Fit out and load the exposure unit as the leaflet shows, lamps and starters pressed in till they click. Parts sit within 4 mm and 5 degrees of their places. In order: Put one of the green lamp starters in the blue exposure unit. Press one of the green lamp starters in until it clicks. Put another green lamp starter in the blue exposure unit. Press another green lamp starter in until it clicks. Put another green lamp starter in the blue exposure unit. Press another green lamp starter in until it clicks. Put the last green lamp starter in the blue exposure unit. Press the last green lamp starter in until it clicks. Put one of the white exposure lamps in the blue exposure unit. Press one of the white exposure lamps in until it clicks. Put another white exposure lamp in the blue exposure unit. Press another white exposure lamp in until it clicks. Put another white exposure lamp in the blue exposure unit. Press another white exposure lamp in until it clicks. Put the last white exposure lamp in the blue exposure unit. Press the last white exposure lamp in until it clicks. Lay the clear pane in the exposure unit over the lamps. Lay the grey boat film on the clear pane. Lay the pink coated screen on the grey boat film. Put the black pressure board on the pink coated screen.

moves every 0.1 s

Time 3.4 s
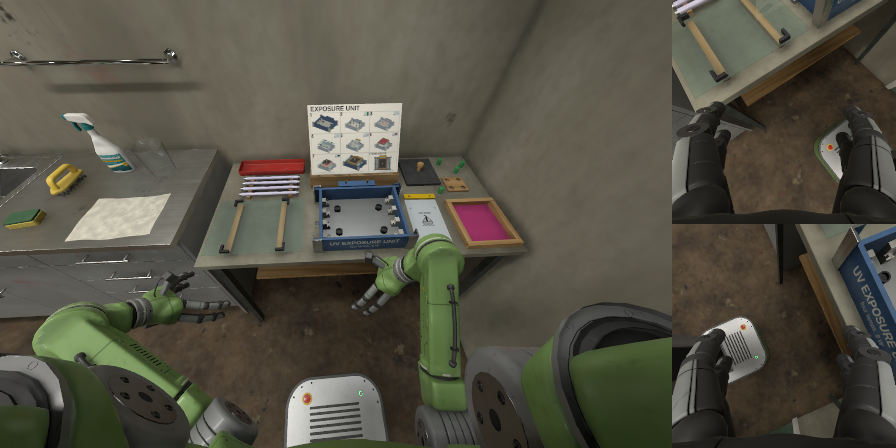C551 R525651317456588517532498595126t518426647i518574647m482574647r482426647e550630238 L411651310531577555583505445126t518574647i518426647m482426647r482574647e454626238

hold
Re500503501
hold
R500499499 L501499499
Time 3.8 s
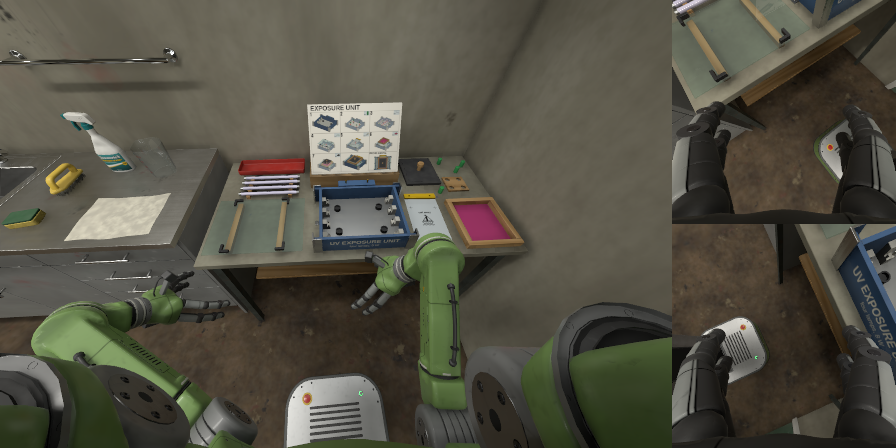C551 R525651317456588517533498595126t518426647i518574647m482574647r482426647e550631238 L411650310531577555583505445126t518574647i518426647m482426647r482574647e454626238

hold
R501500499
hold
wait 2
B502499500
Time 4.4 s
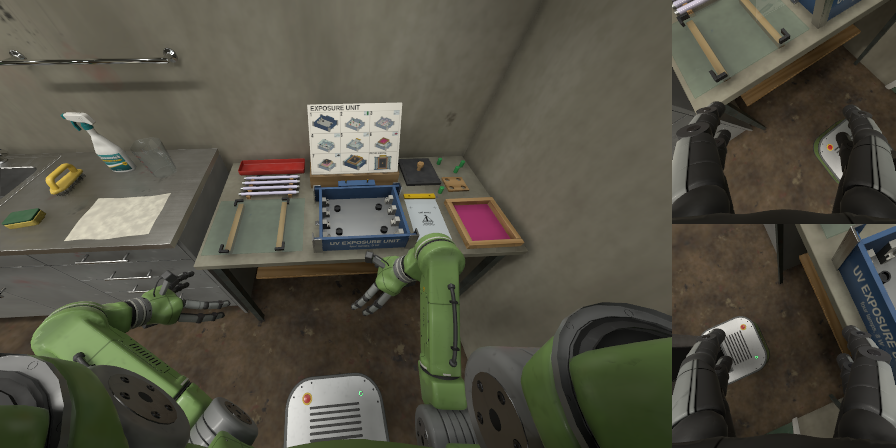C551 R525651317456588517532498595126t518426647i518574647m482574647r482426647e550630238 L411650310531577555583505445126t518574647i518426647m482426647r482574647e454625238

B506496500
L500500500 B513491499
B521486499
B529482499
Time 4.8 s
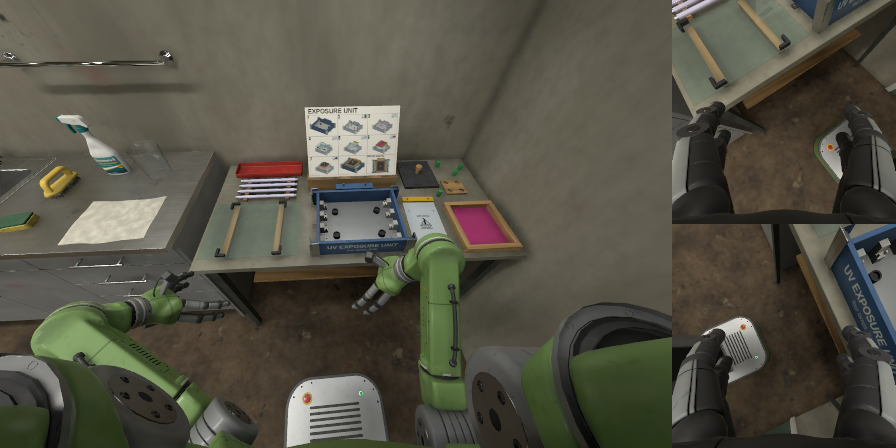C551 R525650318457588518532497595126t518426647i518574647m482574647r482426647e550631238 L412650311532577555583505445126t518574647i518426647m482426647r482574647e454626238

B535477499
B540473498
B545470498
B550468497
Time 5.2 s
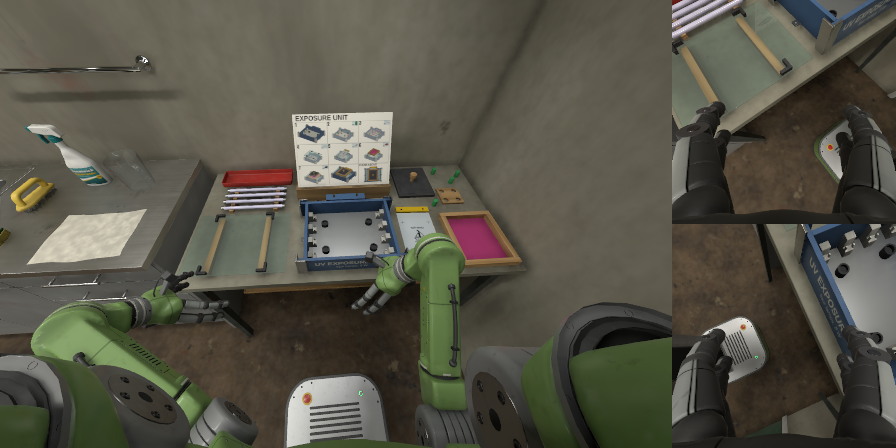C551 R525651317457588517532498595126t518426647i518574647m482574647r482426647e549630235 L411650310532577555583505445126t518574647i518426647m482426647r482574647e453626235

B554465497
B557463497
B559461498
B560461498
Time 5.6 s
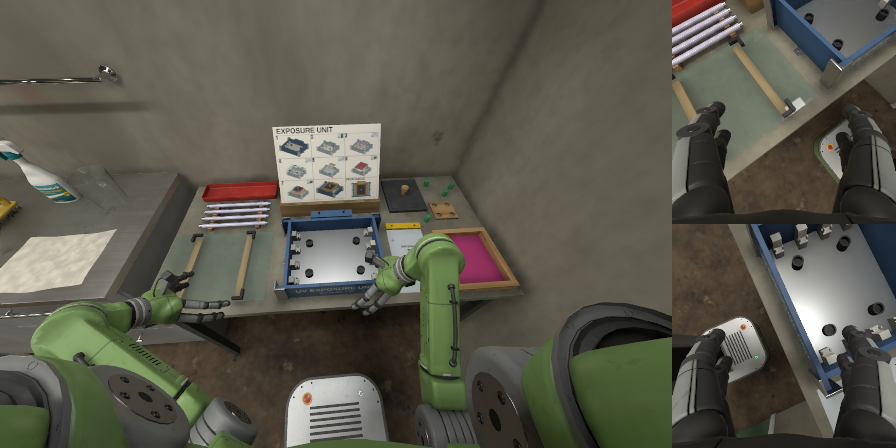C551 R525651317457588517532498595126t518426647i518574647m482574647r482426647e549630235 L411650310532577555583505445126t518574647i518426647m482426647r482574647e453625234

B560461497
B559461497
B558461497
B556463498
